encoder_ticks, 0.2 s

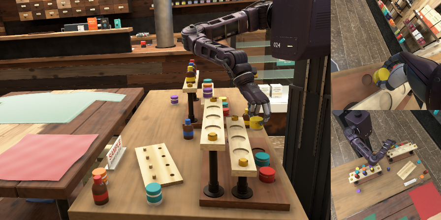R joints 80 16 -103 112 73 -43 3, 337 131 137, 0 -1 -100, -11 99 -1, 33, tips 14 13 105, 20 59 105, 5 60 106, -8 36 47, -18 35 43. Torso joints 722. Base. Camera 887 763 477, -33 -88 -34, -92 38 -7
2954,2227,875,3317,2875,1562,2080,33,14,13,105,20,59,105,5,60,106,-8,36,47,-18,35,43,722,0,0,2048

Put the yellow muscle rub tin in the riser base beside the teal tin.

2892,2210,845,3273,2815,1593,2064,18,15,33,100,19,50,103,5,50,102,-8,35,47,-18,35,43,722,0,0,2048
